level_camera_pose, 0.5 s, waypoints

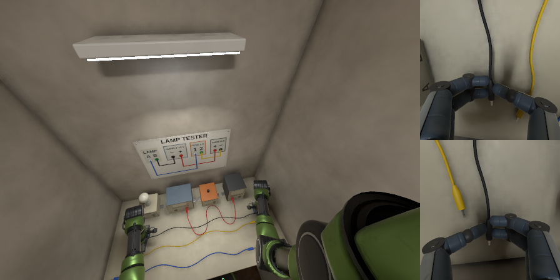R 304 970 343, 1 100 2, -16 -2 99, 5, tips 0 -13 127, 12 8 130, -12 9 130. L -365 969 205, -3 100 7, 18 8 -98, 4, tips 0 12 127, 12 -9 130, -12 -9 130. Base. Camera 1843, 0 68 73, 100 0 0
R576743336501600502484498599005t500500500i500500500m500500500 L409742301497600507518508402004t500500500i500500500m500500500 B500500500

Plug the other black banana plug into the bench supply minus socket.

R560732334497599516452484586000t500507497i500494497m500493497 L410733304503598520493520402000t500492496i500506496m500508496
